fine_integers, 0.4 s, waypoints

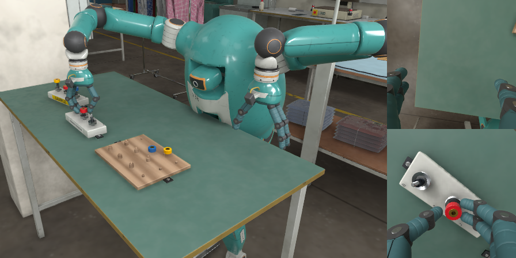R 495 -270 71, 0 0 -100, 56 -83 0, 26, tips 0 -22 145, 12 21 147, -12 21 147. L 352 361 140, 0 0 -100, 0 -100 0, 126, tips 0 75 145, 12 -74 147, -12 -74 147. Camera 1068 763 531, -67 -60 -43, -67 74 2
49487,-26971,7050,-30039,-9120,13,2565,0,-2172,14505,1151,2121,14660,-1151,2085,14652,35223,36116,13974,-31414,-5,-11,12610,0,7514,14544,1152,-7402,14656,-1151,-7402,14656

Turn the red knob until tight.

49465,-27205,7023,-23029,-21295,16,2566,0,-2123,14500,1152,2051,14657,-1151,2025,14640,35212,36118,13927,-31414,-6,2,12610,0,7514,14544,1152,-7402,14656,-1151,-7402,14656
